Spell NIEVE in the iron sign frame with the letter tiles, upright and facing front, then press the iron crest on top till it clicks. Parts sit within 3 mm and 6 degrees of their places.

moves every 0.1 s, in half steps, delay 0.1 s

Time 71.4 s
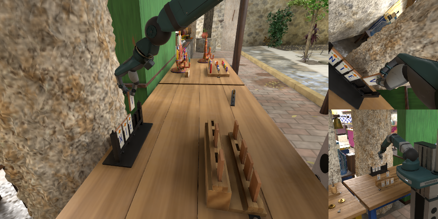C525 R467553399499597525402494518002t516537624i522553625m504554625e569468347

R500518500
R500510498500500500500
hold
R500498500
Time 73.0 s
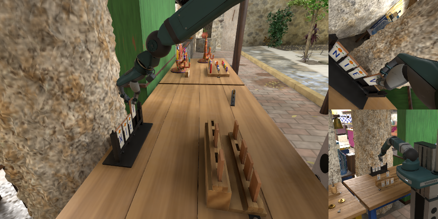C525 R467560399499597525402494518002t516537624i522553625m504554625e568473348

R500510498
R500510500
R500510500
R500512500500498500500
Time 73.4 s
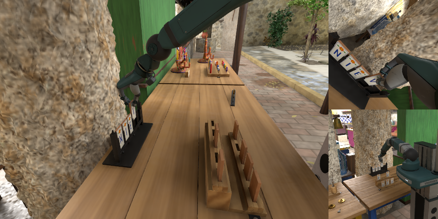C525 R467562399499597525402494518002t516537624i522553625m504554625e568474348

R500512498
R500510500
R500510500500498500500
R500510500
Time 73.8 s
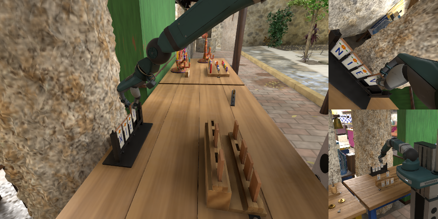C525 R467565399499597526402494517002t516537624i522553625m504554625e568476348

R500510498
R500510500500500500500
R500510500
R500512500
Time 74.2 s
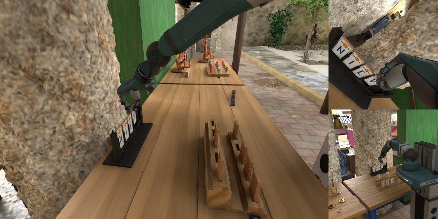C525 R467567399499597526402494517002t516537624i522553625m504554625e567478348

R500512500
R500510500
R500510500
R500510500
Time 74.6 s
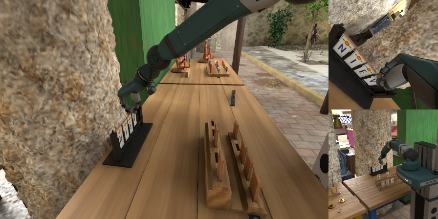C525 R467569399499597526402494517002t516537624i522553625m504554625e567481348

R500510500
R500508500
hold
hold
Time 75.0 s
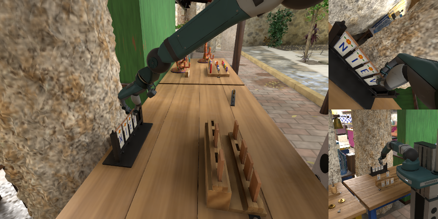C525 R467571399499597526402494517002t516537624i522553625m504554625e567482348

hold
hold
R502502500
hold
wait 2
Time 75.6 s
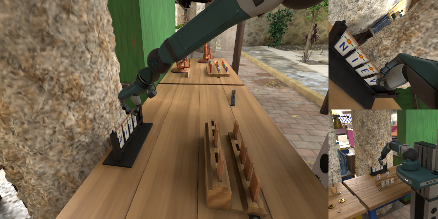C525 R467571399499597526402494517003t516536624i522554626m504554625e567482348

Rt501509497i499494498m500497499
R500500500t500501500i500499500m500499500
Rt500498500i500502500m500502500
R500498500t500496500i500504500m500504500
R500486500t500491500i500511500m500511500
R500468500t500487500i500516499m500514500
R500442500t499492500i499512500m500511500
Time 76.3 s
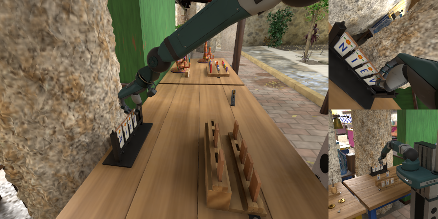C525 R467569399499597526402494517021t516528624i522564625m504564625e567479348

R506422496i499506500
R528420480
R553432461
R575460445498500500500
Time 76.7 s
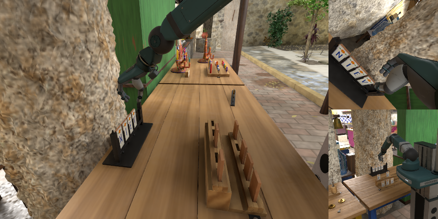C525 R472553395498597526402494517030t515524624i521570625m504570625e571459346

R587486437496502500500
R591500433492506502500
R591502433490508502500
R591504433490508502500
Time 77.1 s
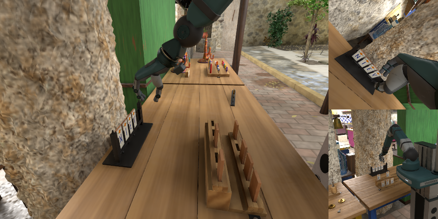C525 R491551381497598522402492520030t515524624i521570625m504570625e578439340

R591504435488510504500
R591502435486512504500
R591502435486512504500
R591504433486512504500
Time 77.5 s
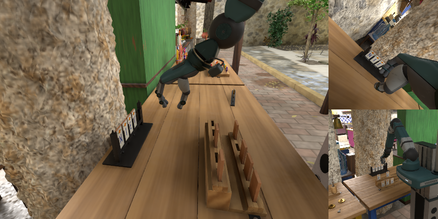C525 R510552367494599514405490528030t515524624i521570625m504570625e585428336

R591504433486512504500
R591504435486512504500
R589504435488510504500
R589506435488508504500
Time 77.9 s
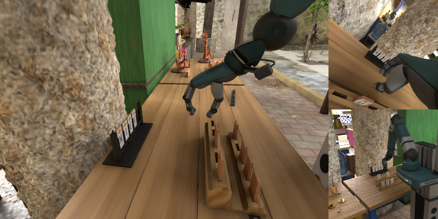C525 R529552353491599505408490537030t515524624i521570625m504570625e591421331

R587512435490506502500
R579532441492504502500
R567550451492502502500
R544560467
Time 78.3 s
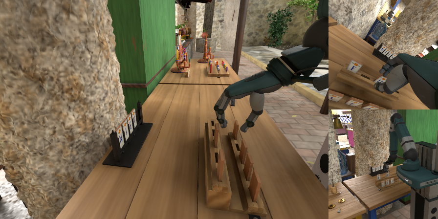C525 R545558341489599500409490541030t515524624i521570625m504570625e589421329

R522560480
R510548490498500500500
R504530496
R502514498
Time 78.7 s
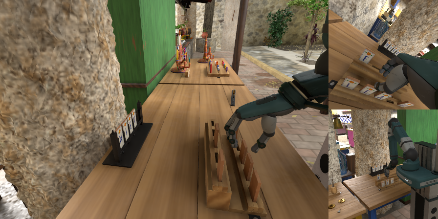C525 R548568339489599498409490541030t515524624i521570625m504570625e581430332

hold
hold
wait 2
B499500501
B493500511
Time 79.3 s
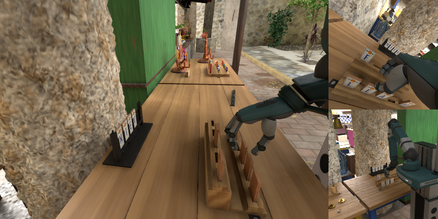C525 R549569338489599498409490541030t515524624i521570625m504570625e581431332

B481500528
R500500502 B469499542
B461499548
B460499549
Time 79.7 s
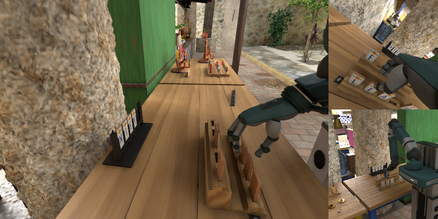C525 R551569337489599497405490529030t515524624i521570625m504570625e583431334

B466499544
B476500531
B489500512
R500500498
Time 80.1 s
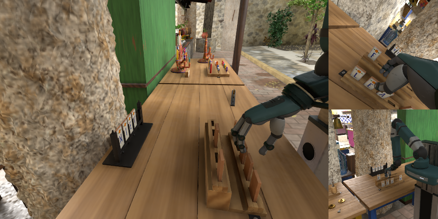C525 R553569338489599496402490520030t515524624i521570625m504570625e586431338

hold
R500500500
hold
hold
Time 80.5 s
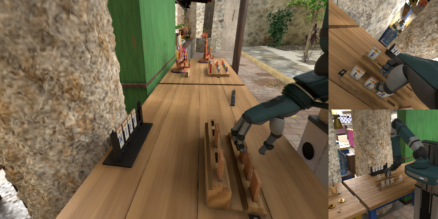C525 R553569338489599496403490520030t515524624i521570625m504570625e586431338

hold
hold
hold
hold
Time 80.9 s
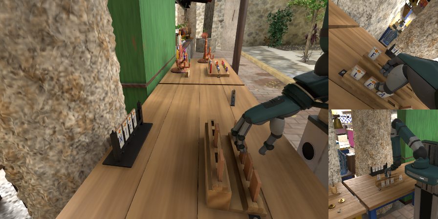C525 R553569337489599496402490520030t515524624i521570625m504570625e586431338

R499508498t500505500i500495500m500495500
R497518495500498500500
R495528495i500495500m500495500
R495534495500498500500t500504500i500494500m500495500
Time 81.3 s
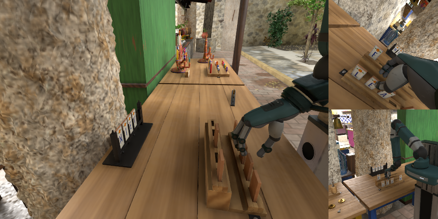C525 R552572337489599496402490519021t515529624i521565625m504565625e583434338

R499532496t500503500i500495500m500495500
R500522498t500503500i500494500m500495500
R500510500t500503500i500494500m500495500
Rt500504500i500494500m500495500
